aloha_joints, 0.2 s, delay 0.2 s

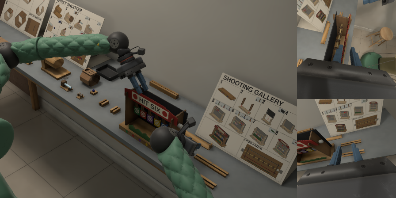R joints 92 71 -72 135 -127 81 67, 692 -327 208, 82 -4 -57, -5 -100 0, 32. L joints 102 37 -82 98 -57 66 -32, 769 -22 257, -3 -67 -74, -100 5 0, 24. Torso joints 462. Base. Camera -215 -821 1124, 64 50 -58, 64 -77 4
[1.785, 0.640, -1.434, 1.705, -0.992, 1.159, -0.561, 0.22, 1.607, 1.238, -1.265, 2.355, -2.214, 1.409, 1.169, 0.29, 0.462, 0.000, 0.000, 0.000]

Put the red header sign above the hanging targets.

[1.834, 0.759, -1.389, 1.771, -0.923, 1.242, -0.561, 0.22, 1.604, 1.240, -1.267, 2.354, -2.216, 1.406, 1.169, 0.29, 0.463, 0.000, 0.000, 0.000]
